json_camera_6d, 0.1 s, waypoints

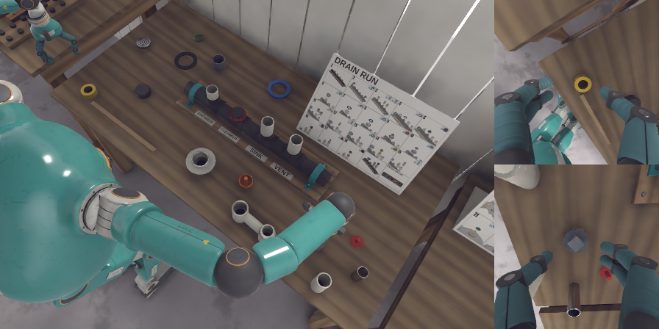R 214 205 1037, 0 44 90, 61 -71 35, 71, tips 0 -45 146, 12 43 147, -12 44 147. L -647 -385 1242, 0 45 89, 93 -33 17, 71, tips 0 45 145, 12 -44 146, -12 -44 147. Base. Camera 1101, 1 -45 -89
{"right": {"position": [0.214, 0.205, 1.037], "rotation": [-0.790, -0.550, 0.271, 0.614, -0.707, 0.351], "gripper": 0.071, "thumb": [0.000, -0.045, 0.146], "index": [0.012, 0.043, 0.147], "middle": [-0.012, 0.044, 0.147]}, "left": {"position": [-0.647, -0.385, 1.242], "rotation": [-0.371, -0.827, 0.422, 0.929, -0.331, 0.168], "gripper": 0.071, "thumb": [0.000, 0.045, 0.145], "index": [0.012, -0.044, 0.146], "middle": [-0.012, -0.044, 0.147]}, "base": [0.000, 0.000, 0.000]}

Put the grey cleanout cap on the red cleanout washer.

{"right": {"position": [0.217, 0.211, 1.044], "rotation": [-0.790, -0.548, 0.277, 0.614, -0.708, 0.350], "gripper": 0.072, "thumb": [0.000, -0.045, 0.146], "index": [0.012, 0.044, 0.147], "middle": [-0.012, 0.044, 0.147]}, "left": {"position": [-0.647, -0.385, 1.243], "rotation": [-0.378, -0.825, 0.421, 0.926, -0.336, 0.172], "gripper": 0.072, "thumb": [0.000, 0.045, 0.145], "index": [0.012, -0.044, 0.146], "middle": [-0.012, -0.044, 0.147]}, "base": [0.000, 0.000, 0.000]}
